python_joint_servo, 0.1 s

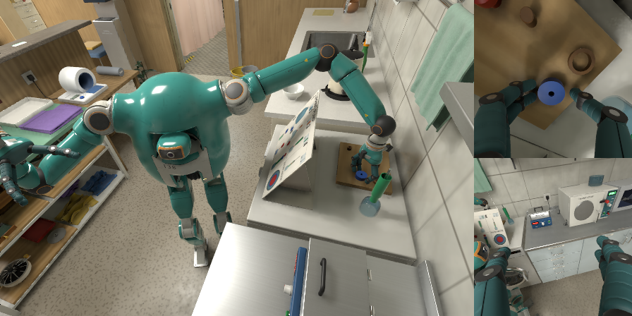R joints 28 55 47 131 -69 93 -87, 330 -278 372, 54 76 -37, 80 -60 -6, 126, tips 0 -75 146, 12 74 147, -12 74 147. L joints 69 116 -103 87 -61 54 -22, 237 683 40, 1 1 -100, 100 8 1, 51, tips 0 34 146, 12 -33 147, -12 -33 147. Torso joints 479. Base. Camera 791 148 777, -71 6 -70, 15 99 -7
right.servo_j([0.495, 0.953, 0.827, 2.283, -1.201, 1.625, -1.521])
right.gripper.move(0.126)
right.move_thumb(0.000, -0.075, 0.146)
right.move_index(0.012, 0.074, 0.147)
right.move_middle(-0.012, 0.074, 0.147)
left.servo_j([1.210, 2.032, -1.792, 1.512, -1.061, 0.946, -0.379])
left.gripper.move(0.051)
left.move_thumb(0.000, 0.034, 0.146)
left.move_index(0.012, -0.033, 0.147)
left.move_middle(-0.012, -0.033, 0.147)
torso.move(0.479)
base.move(0.000, 0.000, 0.000)

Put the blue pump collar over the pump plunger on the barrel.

left.servo_j([1.209, 2.032, -1.793, 1.513, -1.061, 0.944, -0.378])
left.gripper.move(0.049)
left.move_thumb(0.000, 0.032, 0.146)
left.move_index(0.012, -0.031, 0.147)
left.move_middle(-0.012, -0.031, 0.147)
